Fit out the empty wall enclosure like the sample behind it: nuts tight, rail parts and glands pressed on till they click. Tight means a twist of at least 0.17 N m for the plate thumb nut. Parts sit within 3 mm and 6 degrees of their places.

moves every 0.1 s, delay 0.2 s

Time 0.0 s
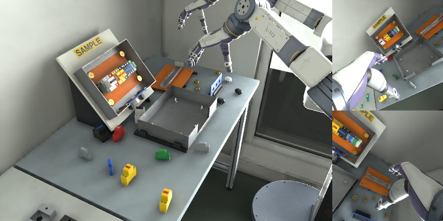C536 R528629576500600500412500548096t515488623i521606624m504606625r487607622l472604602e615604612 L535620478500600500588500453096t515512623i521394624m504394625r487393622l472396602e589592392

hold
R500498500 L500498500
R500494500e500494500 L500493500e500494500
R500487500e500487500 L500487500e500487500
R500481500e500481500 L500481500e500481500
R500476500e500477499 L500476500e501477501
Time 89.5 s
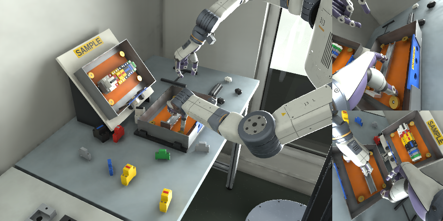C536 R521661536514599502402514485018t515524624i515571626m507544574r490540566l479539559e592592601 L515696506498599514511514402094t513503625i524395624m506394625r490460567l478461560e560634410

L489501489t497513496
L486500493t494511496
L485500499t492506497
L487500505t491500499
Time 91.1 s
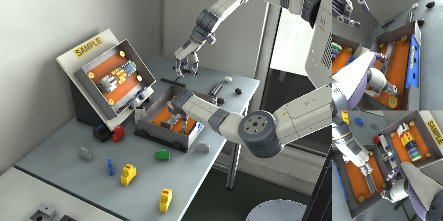C536 R522661536514599502402514485018t515524624i515571626m507544574r490540566l479539559e592592601 L516697505498599514511514402096t519508625i524395624m506394625r490460567l478461560e561634408

L500500499t496505498
Lt495504498
Lt494503498
L503500505t495503499
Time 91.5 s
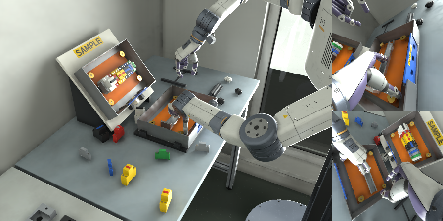C536 R521661536514599502402514485018t515524624i515571626m507544574r490540566l479539559e592592601 L516697504498599514511514402096t520512623i524395624m506394625r490460567l478461560e561635407

L506500513t494502499e498497508
L495499518t494501499
L478499517t499499500
L472500504t500498501
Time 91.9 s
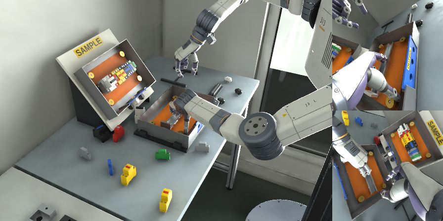C536 R521661536514599503402514485018t515524624i515571626m507544574r490540566l479539559e592592601 L517697507498599514511514402096t514515622i524395624m506394625r490460567l478461560e561634408

L474500488t497497501
L488501483
L503500489t500499500
L510500499
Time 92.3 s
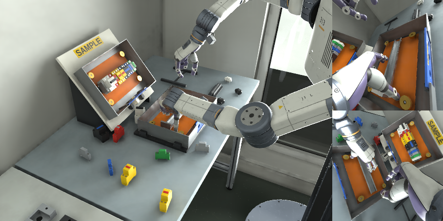C536 R521661536514599502402514485018t515524624i515571626m507544574r490540566l479539559e592592601 L507697507499599514511514402096t514513623i524395624m506394625r490460567l478461560e560633417

L510500507
L511501509
L513500506t506499501
L514500500t510500501
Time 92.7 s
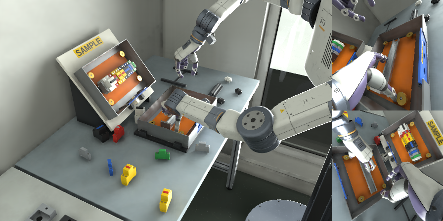C536 R521661536514599502402514485018t515524624i515571626m507544574r490540566l479539559e592592601 L510697506498599514511514402096t509513622i524395624m506394625r490460567l478461560e560633414

L514500495t513502501e500499486
L512501491t516505500
L508502488t516510498
L502501489t507511496
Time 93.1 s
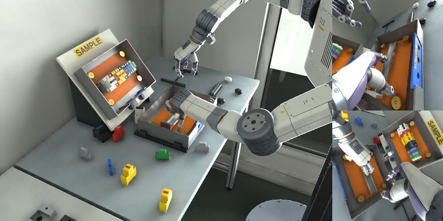C536 R521661536514599502402514485018t515524624i515571626m507544574r490540566l479539559e592592601 L515697507498599514510514401095t513504625i524395624m506394625r490460567l478461560e560634411

Lt500506498
Lt496501500
Lt495499501
Lt497498501
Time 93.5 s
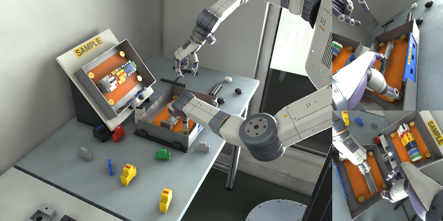C536 R521661536514599502402514485018t515524624i515571626m507544574r490540566l479539559e592592601 L515697503498599514511514402096t522515622i524395624m506394625r490460567l478461560e560634407

Lt494497501
L502500503t494496501
L506500511t494496501
L502499517t495496501
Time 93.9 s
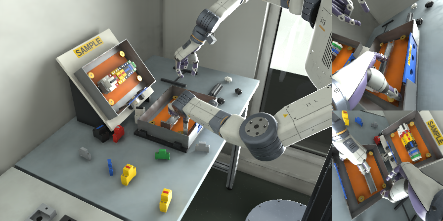C536 R522661536514599502402514485018t515524624i515571626m507544574r490540566l479539559e592592601 L516697503499599514511514402096t518514622i524395624m506394625r490460567l478461560e560634407

L486499519t496496501
L473500510t501500500
L473500495t502501500
L481501484
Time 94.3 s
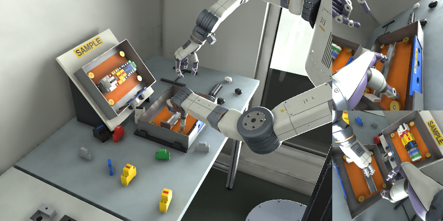C536 R521661536514599502402514485018t515524624i515571626m507544574r490540566l479539559e592592601 L511697510499599514511514402096t513510623i524395624m506394625r490460567l478461560e560633416

L496501485t501501500
L508501494
L511500504
L510500509
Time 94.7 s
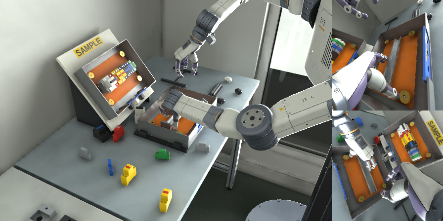C536 R521661536514599502402514485018t515524624i515571626m507544574r490540566l479539559e592592601 L508697505499599514511514402096t515512623i524395624m506394625r490460567l478461560e560633416

L511500508t505500500e499498497
L514500503t508500501
L514500497t511501501
L514500494t515502501
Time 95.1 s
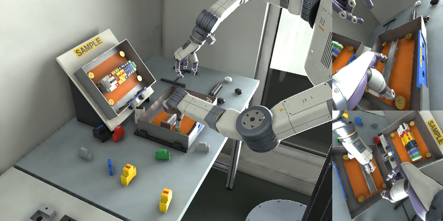C536 R521661536514599502402515485018t515524624i515571626m507544574r490540566l479539559e592592601 L511697507498599514510514401096t506511622i524395624m506394625r490460567l478461560e560633414

L513500491t518505501
L511500491t520509500
Lt524514499
L508501496t527519498
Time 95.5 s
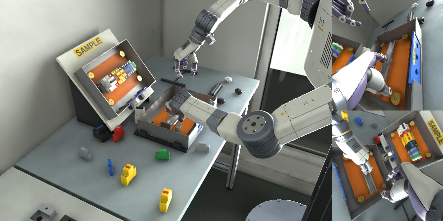C536 R521661536514599502402515485018t515524624i515571626m507544574r490540566l479539559e592592601 L513697505497599515509515401090t498500624i524395624m506394625r490460567l478461560e560634409

Lt531521497
Lt533524495
Lt534526494
Lt534527492
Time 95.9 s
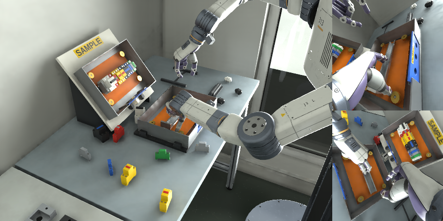C536 R521661537515599502402515485018t515524624i515571626m507544574r490540566l479539559e592592601 L513697504497599515508515401089t499498624i524395624m506394625r490460567l478461560e560634408

L508501496t528515498i500506501m500505500
L500495499497491497500t518498500i500515501m500512500
L491489503495485497500t515496500i500514500m500512500
L493488503494484498500t513496500i500511500m500512500
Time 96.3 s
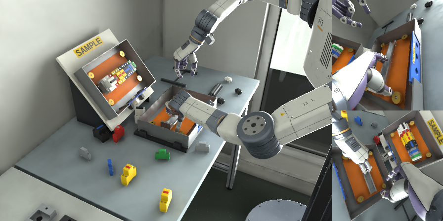C536 R521661537515599502402515485018t515524624i515571626m507544574r490540566l479539559e592592601 L513696504497599515508515401086t501499624i524399625m506397625r490460567l478461560e560634408

L497493497494486499500t504490500i500512500m500512500
L500499493495488498500t500487500i500513500m500512500
L500500491496489498500t500489500i500512500m500512500
L502500490496490498500t500490500i500512500m500512500
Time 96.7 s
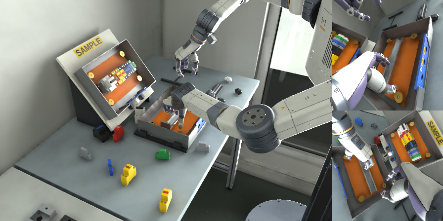C536 R522661536514599502402514485018t515524624i515571626m507544574r490540566l479539559e592592601 L511693503498600506529506405055t515488625i524420625m506416625r490460567l478461560e557628408

L503500491496490499500t500491500i500505500m500512500
L503500491496490499500t500496500i500505500m500505500e498494494
L503501490496490498500t500497500m500504500
L503502487496489497500r500499499
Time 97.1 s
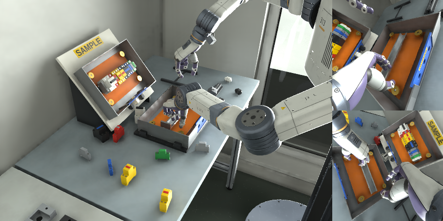C536 R522661536514599502402514485018t515524624i515571626m507544574r490540566l479539559e592592601 L512693499500600500543500410032t515477625i524430625m506430625r490460567l478461560e556626405

L504502484496488497500t500492498i499505499m500505499r500499498l501500498
L504502483497491498500t500498500i499500500m500501500r500500499l501500500
L503502484i500499500
L501506489r500500501l500500501
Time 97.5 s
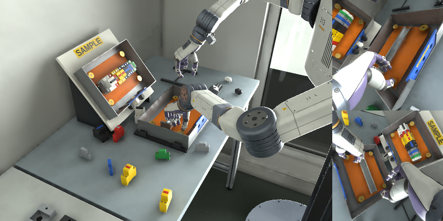C536 R521661536514599502402514485018t515524624i515571626m507544574r490540566l479539559e592592601 L513694493503600495556494417024t515472624i523434625m506433625r490459565l479461559e557626402

L500510495
L501510499
L500508500
L500505500
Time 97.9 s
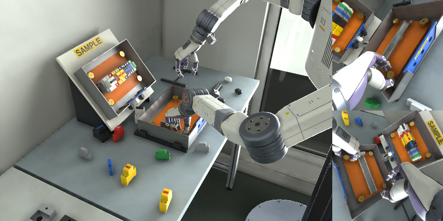C536 R521661536514599502402514485018t515524624i515571626m507544574r490540566l479539559e592592601 L514697489504600495557493418027t515474625i524432625m506432625r490460566l479461560e558628399

hold
hold
Lt500494500i500504500m500505500
L501500499i500505500
Lt500494500i500505500m500505500
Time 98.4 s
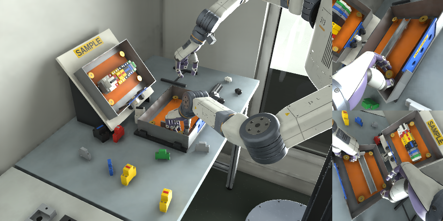C536 R521661536514599502402514485018t515524624i515571626m507544574r490540566l479539559e592592601 L514698489504600495557493418027t515474625i524432625m506432625r490460566l479461560e558628399

L501500499t500500499m500501500
Lt501488496i499506498m500507497r500500499l500500499
L500500499500501500500t502476491i498511496m500512494r500500497l500500497
L500500499500506500500t504467486i497516494m500517492l501500497
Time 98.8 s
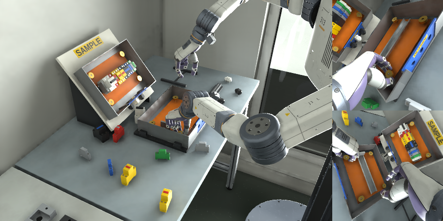C536 R521661536514599502402514485018t515524624i515571626m507544574r490540566l479539559e592592601 L514698489504600495557493418019t515470624i524436626m506436626r490460566l479461560e558628399

L500499499500511500500r500500497
L500499500500514500500r500500497l501499497
L500500500500514500500t502470487r500500497
L501499500500514500500r500500497l500500498
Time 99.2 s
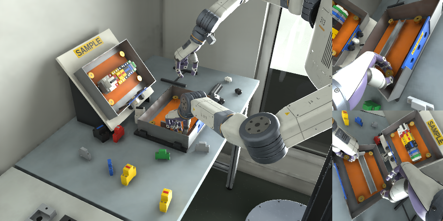C536 R521661536514599502402514485018t515524624i515571626m507544574r490540566l479539559e592592601 L514698489503600494547493412015t517467624i524437625m507437625r490460563l479461556e558628399

L501499500500514500500t500470487m499515493r500500497l500500498
L501500500500515500500
L501500500500514500500t499472487m499514493r500499498l500499498e497497506
L501500500500511500500
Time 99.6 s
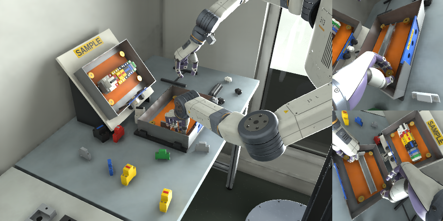C536 R521661536514599502402514485018t515524624i515571626m507544574r490540566l479539559e592592601 L514698489502600494529494404015t518467624i524437625m506438625r490460559l479460553e557627400

L501500500500507500500
L501499500500505500500t498472488m500514494r499499499l500499499
L501499500499505500500
L501500500500505500500
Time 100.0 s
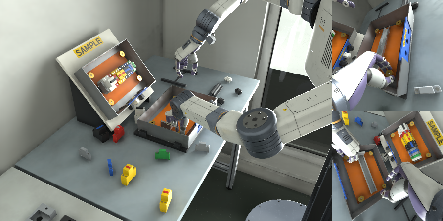C536 R521661536514599502402514485018t515524624i515571626m507544574r490540566l479539559e592592601 L514698489501600494514494401014t518467624i523436625m505438625r490459557l478459552e557626402

L500500500500505500500r500499499
L500500500500505500500
L501500500499505500500t496472488i498516494r500499499
L501500500500505500500
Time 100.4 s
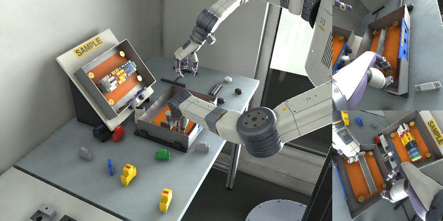C536 R521661536514599502402514485018t515524624i515571626m507544574r490540566l479539559e592592601 L514698489500600494508494401014t519467624i523437625m505438625r490458556l478458551e557626403

L501500500500505499500
L500500500500498500500t495473488m500512494
hold
hold
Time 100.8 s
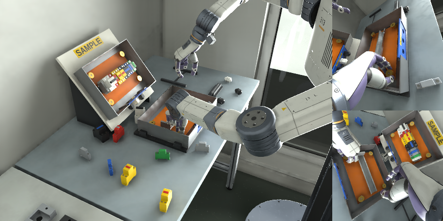C536 R521661536514599502402514485018t515524624i515571626m507544574r490540566l479539559e592592601 L514698489500600494503494400014t519467624i523437625m505439625r490457556l478458551e557627404

Lt494473488
hold
hold
L500500500
hold
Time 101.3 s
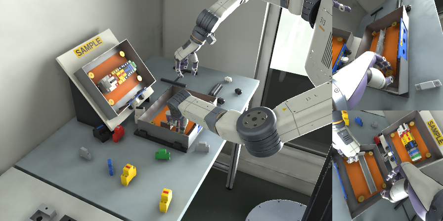C536 R521661536514599502402514485018t515524624i515571626m507544574r490540566l479539559e592592601 L514699489500600494506494400014t518467624i524437625m505439625r490457556l478458551e557627403

R500500500
Lt493473488m501513494
L500499500500498500500t496484494i499508497m501507497
L500499501499493500500t500498500i500501500m500501500
L500499502499487500500t501502500i500498500m499499500
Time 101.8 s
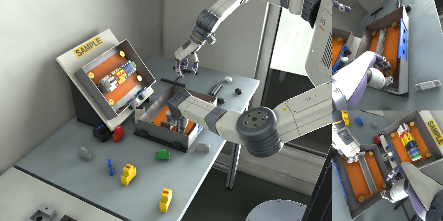C536 R521661536514599502402514485018t515524624i515571626m507544574r490540566l479539559e592592601 L514699489500600494506494400014t517467624i524437625m505438625r490457556l478458551e557627403

L501499501500483500500t500503500i500496500m499497500
L500500501500481500500t500502500m500496500
L500500501500481499500
L500500500500480500500t500501500i500501500m500499500
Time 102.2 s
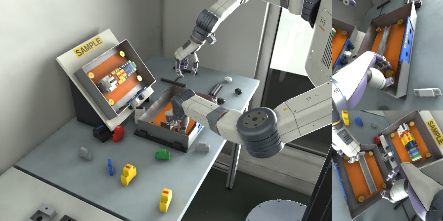C536 R521661536514599502402514485018t515524624i515571626m507544574r490540566l479539559e592592601 L514698489501600493527493404021t517471624i524434625m505435625r490457556l478458551e557626401

L500500500500480500500t500500499
L501500500500484500500e501500498
L500500501500492500500
hold
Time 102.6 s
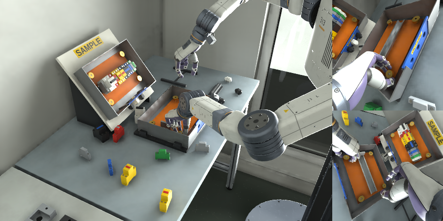C536 R521661536514599502402514485018t515524624i515571626m507544574r490540566l479539559e592592601 L514698489504600494552493415024t517472624i524434625m505433625r490457556l478458551e557626399

L500500500
hold
hold
Lt498493501i500504500m502504500r500502510l501503509
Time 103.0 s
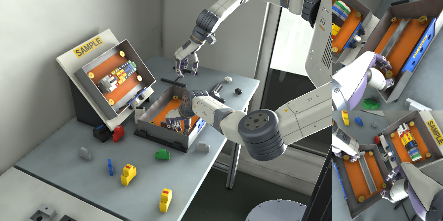C536 R521661536514599502402514485018t515524624i515571626m507544574r490540566l479539559e592592601 L514698489504600494556493417023t517472624i524434625m505434625r490457556l478458551e557626399

L501500499
Lt498503500i500504500m501505500
Lt499495498m500503499
Lt501481494i498508497m499509496r500500498l500499498
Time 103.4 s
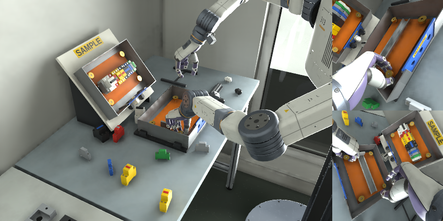C536 R522661536514599502402514485018t515524624i515571626m507544574r490540566l479539559e592592601 L514698489504600494556493417019t516470625i524436625m506435626r490460565l479462559e557626399

L501501499t503469488i497513495m499514493r500500497l501500497
L500500499500505500500t503474491i498511496m499512495r500500497l501500497
L500500499500511500500t502477491r500500497l501500497
L500500499500514500500t501476491i498513496r500500497
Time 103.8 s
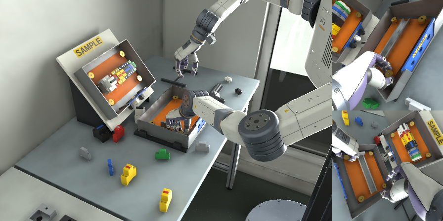C536 R522661536514599502402514485018t515524624i515571626m507544574r490540566l479539559e592592601 L514698489504600494555493417016t516467624i523437625m506437625r490459563l479461557e557626399

L499500500500515500500t500474489i498514495m500513494r500500497l500500498
L499500500500515500500t500471487i498516494m500514493r500499497l500500498
L500500500500514500500t500469486i498517494m501515493l500499498
L500500500500514500500r500499497l500499498
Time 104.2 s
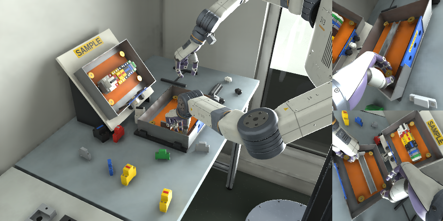C536 R521661536514599502402514485018t515524624i515571626m507544574r490540566l479539559e592592601 L514698489502600493537493407015t519467624i524437625m505438625r490459560l479461554e556625399

L500500500500515500500t498470486
L501500500500514499500r500499498l500499499
L501500500500514500500t497471487m499513494l500499499
L501500501500515500500
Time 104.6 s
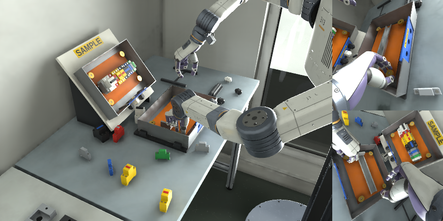C536 R521661536514599502402515485018t515524624i515571626m507544574r490540566l479539559e592592601 L514698489501600493517493402014t520466624i525437625m506438625r490458557l479460552e556625401

L502500500500515500500t495472488r499499499l500499499
L501500500500511500500
L501500501499507500500t494474489i497516494m501511495
L501500501499505500500
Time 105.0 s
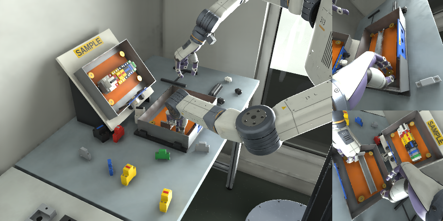C536 R521661536514599502402514485018t515524624i515571626m507544574r490540566l479539559e592592601 L514698489499600493498493400013t520466624i525437625m505439624r490457556l478459551e557626404

L501500500500505500500t493474489m501510495
L501500500500505500500
L502500500500505500500t493475489
Lt492475489
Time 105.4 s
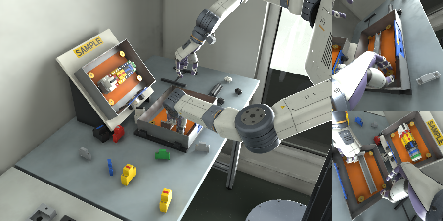C536 R521661536514599502402514485018t515524624i515571626m507544574r490540566l479539559e592592601 L514698489499600493490493401013t520466624i525437625m505440624r489457556l478458551e556626406

hold
hold
hold
hold
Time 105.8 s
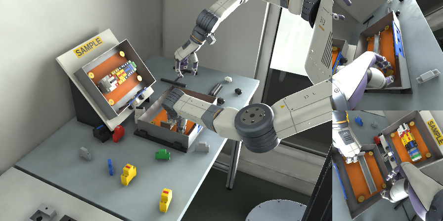C536 R521661536514599502402514485018t515524624i515571626m507544574r490540566l479539559e592592601 L514698489499600494488493401013t519466624i525437625m505439624r489457556l478458551e557627407

hold
Lt492474489
hold
Rt500499500i500501500m500500501
Rt500492502i501509502m499501507
Rt500480502i503520502m498509530
